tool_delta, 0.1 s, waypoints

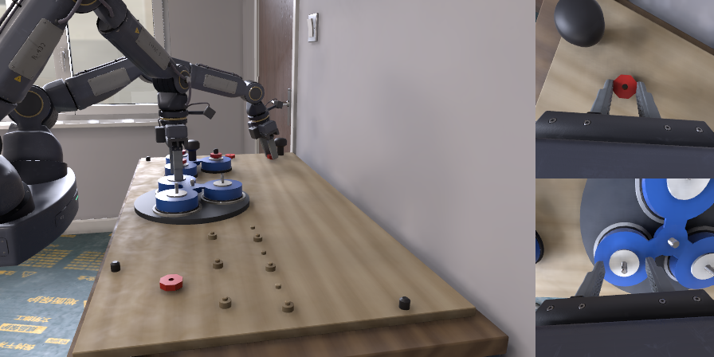R -224 278 1056, 0 100 0, 32 0 -95, 58. L 13 321 1464, 29 94 18, 53 0 -85, 33. Base. Camera 358, 0 27 96, 100 0 0

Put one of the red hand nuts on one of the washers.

R495530462500500500495 L482529460500500500468 B500500500
